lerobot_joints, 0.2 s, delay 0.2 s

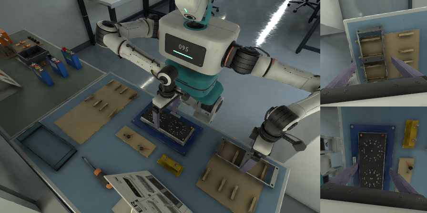R joints 106 3 -102 104 103 -75 12, 334 54 71, 0 1 -100, 100 -9 0, 115. L joints 107 103 -102 128 -91 95 -63, 280 438 68, 0 0 -100, 100 3 0, 128. Torso joints 298. Base. Camera 755 340 748, -52 -40 -76, -61 79 1
{"right_j1.pos": 105.9, "right_j2.pos": 3.3, "right_j3.pos": -102.2, "right_j4.pos": 103.8, "right_j5.pos": 102.8, "right_j6.pos": -75.5, "right_j7.pos": 12.5, "right_grip.pos": 90, "left_j1.pos": 106.7, "left_j2.pos": 103.3, "left_j3.pos": -102.5, "left_j4.pos": 128.2, "left_j5.pos": -90.6, "left_j6.pos": 95.3, "left_j7.pos": -62.7, "left_grip.pos": 100, "t1.pos": 297.6, "forward.pos": 0.0, "left.pos": 0.0, "turn_left.pos": 0.0}

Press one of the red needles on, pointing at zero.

{"right_j1.pos": 108.8, "right_j2.pos": 3.0, "right_j3.pos": -104.5, "right_j4.pos": 94.1, "right_j5.pos": 108.5, "right_j6.pos": -76.1, "right_j7.pos": 42.7, "right_grip.pos": 28, "left_j1.pos": 106.7, "left_j2.pos": 103.2, "left_j3.pos": -102.5, "left_j4.pos": 128.2, "left_j5.pos": -90.6, "left_j6.pos": 95.3, "left_j7.pos": -62.7, "left_grip.pos": 100, "t1.pos": 297.4, "forward.pos": -0.1, "left.pos": 0.0, "turn_left.pos": 0.0}
